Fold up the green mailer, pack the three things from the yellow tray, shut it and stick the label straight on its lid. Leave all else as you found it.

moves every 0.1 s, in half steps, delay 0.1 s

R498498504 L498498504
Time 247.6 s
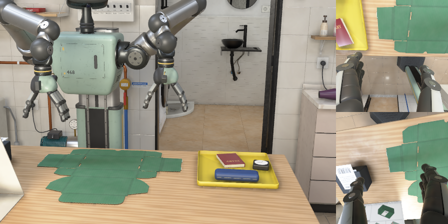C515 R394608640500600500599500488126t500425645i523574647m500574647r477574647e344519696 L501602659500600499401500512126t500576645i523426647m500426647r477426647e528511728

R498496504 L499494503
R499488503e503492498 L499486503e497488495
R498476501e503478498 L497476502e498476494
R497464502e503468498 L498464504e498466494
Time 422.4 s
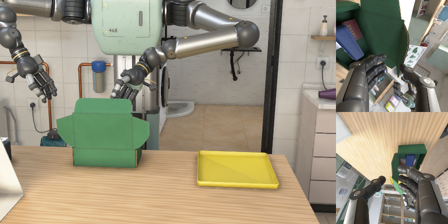C515 R398588627553582481513514598027t500476645i523522646m500522646r477522646e324509706 L458592638447558438491424436029t500525645i523478647m500478647r477478647e575536675

L577468510535494503500
L584486487538494504500
L587500468539494506500
L590506459539494506500
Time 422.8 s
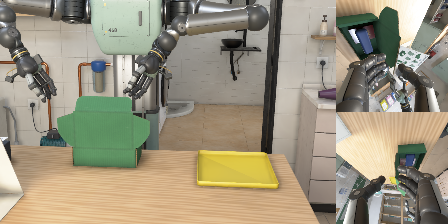C515 R398587627553582481513515598027t500476645i523522646m500522646r477522646e324509706 L473585640448570451496441419028t500524645i523478647m500478647r477478647e585522684

L589508457538494507500
L588510456538492507500
L581508460535492506500
L558504475524496504500
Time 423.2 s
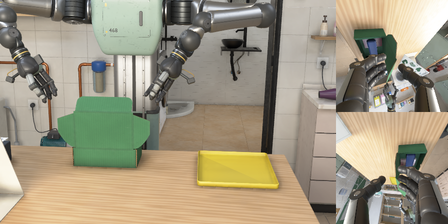C515 R399587627553582481513515598027t500476645i523522646m500522646r477522646e324508706 L493587631446579470503467406028t500524645i523478647m500478647r477478647e593521694

hold
hold
L498498504
hold
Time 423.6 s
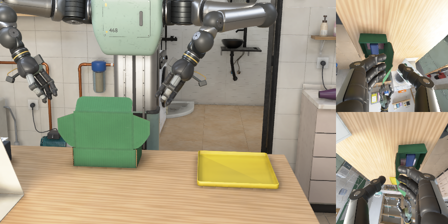C515 R399587627553583481513515598027t500476645i523522646m500522646r477522646e324508706 L500588628445580478506477403028t500524645i523478647m500478647r477478647e593520695

hold
L498500501
hold
L498500501
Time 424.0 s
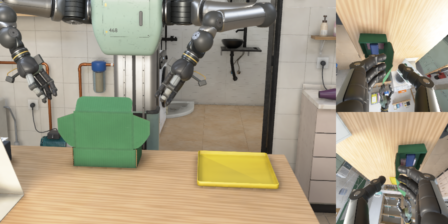C515 R398587627553582481513515598027t500476645i523522646m500522646r477522646e324508706 L500588628445581478506477403028t500524645i523478647m500478647r477478647e593520695

hold
hold
R520526501497502499500 L482526487504500500500e480502468
R538554500496502500500 L467552474509500499500e462510441
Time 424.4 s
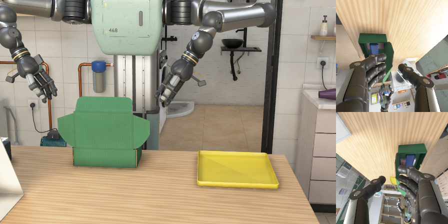C515 R399588627553582480513515598027t500476645i523522646m500522646r477522646e324508706 L499588627445581478506477403028t500524645i523478647m500478647r477478647e593520695

R540562496 L461558473509502499500e458514441
R535552495497502499500 L467552481e465518453
R532544501 L471544492
R528536506 L476536503500500500500
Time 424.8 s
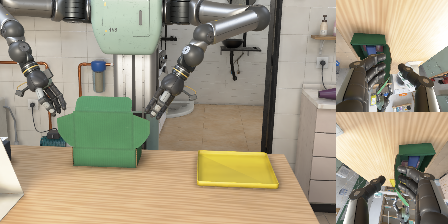C515 R407601625553582478514517598027t500476645i523522646m500522646r477522646e327513700 L492601621445582483504483402028t500524645i523478647m500478647r477478647e586523684

R525532505 L477534508
R521532503 L477532505
R513520499 L487520501
L496506500
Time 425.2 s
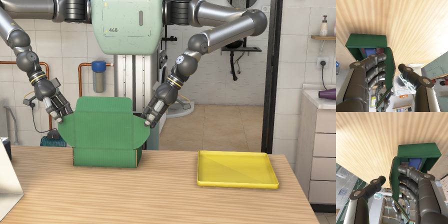C515 R412608626553582478514517598027t500476645i523522646m500522646r477522646e329517696 L486608622445582484504483402028t500524645i523478647m500478647r477478647e582527680

hold
hold
hold
L499498503
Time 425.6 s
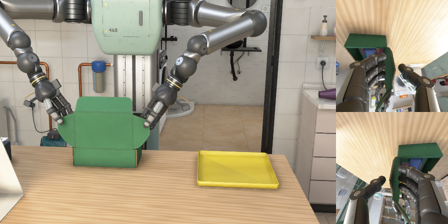C515 R413608626553582478515517597027t500476645i523522646m500522646r477522646e330517695 L486609622445582483504483402028t500524645i523478647m500478647r477478647e581527680

hold
L499498503
R498498501
hold
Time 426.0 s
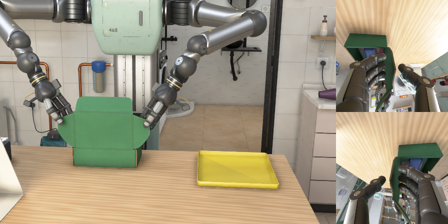C515 R412608626553582478515517597027t500476645i523522646m500522646r477522646e330517695 L486609622445582484504483402028t500524645i523478647m500478647r477478647e581527680

hold
hold
R501500502t500503500i500498500m500497500r500497500 L501498502500498500500t500496500i500504500m500504500r500504500
R502500503t500504500i500496500m500496500r500496500 Lt500494500i500505500m500506500r500506500
R502498503501502502500t500504500m500496500r500496500 L499498503503498501500i500505500
